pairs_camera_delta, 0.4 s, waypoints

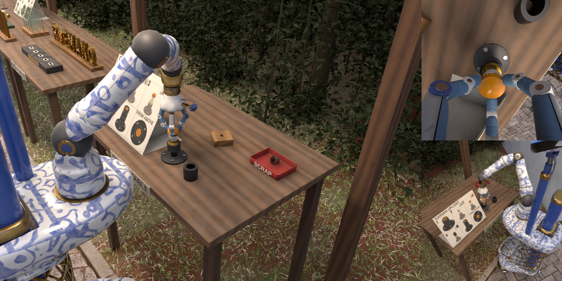R -143 -43 1400, -4 85 53, -85 25 -46, 36, tips 0 -26 146, 23 13 146, -21 12 146. Base. Camera 838, 3 -85 -53

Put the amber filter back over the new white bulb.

position x=+0 y=+10 z=+6 rotation rx=+0.1 ry=+0.0 rz=+0.0 grip=-15 thumb thumb_x=+0 thumb_y=+2 thumb_z=-1 index index_x=-4 index_y=-2 index_z=-1 middle middle_x=+3 middle_y=-2 middle_z=-1 | base forward=+0 left=+0 turn_left=+0.0
